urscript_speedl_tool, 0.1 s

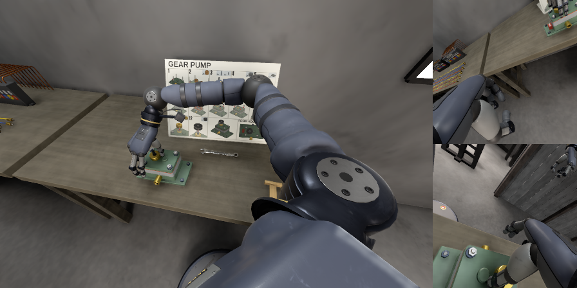R -228 442 308, -4 100 -8, -44 -9 -90, 88, tips 15 -5 125, 24 98 126, 6 98 125, -10 40 66, -22 39 60. L -532 313 -85, 0 100 0, 21 0 -98, 9, tips 18 -30 107, 18 -64 108, 6 -43 74, -10 -40 66, -22 -39 60. Base. Head -42 48. Camera 1413, 0 74 67, 100 0 0

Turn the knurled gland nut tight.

speedl(in_tool([-0.097, 0.132, 0.013, 0.00, 0.00, 0.00]), a=5) # right
rq_move(21) # right
set_thumb([0.000, 0.000, 0.000]) # right
set_index([0.000, 0.000, 0.000]) # right
set_middle([0.000, 0.000, 0.000]) # right
set_ring([0.000, 0.000, 0.000]) # right
set_little([0.000, 0.000, 0.000]) # right
speedl(in_tool([0.000, 0.000, 0.000, 0.00, 0.00, 0.00]), a=5) # left
rq_move(231) # left
set_thumb([0.000, 0.000, 0.000]) # left
set_index([0.000, 0.000, 0.000]) # left
set_middle([0.000, 0.000, 0.000]) # left
set_ring([0.000, 0.000, 0.000]) # left
set_little([0.000, 0.000, 0.000]) # left
set_base([0.000, 0.000, 0.00])
set_head([0.00, 0.00])
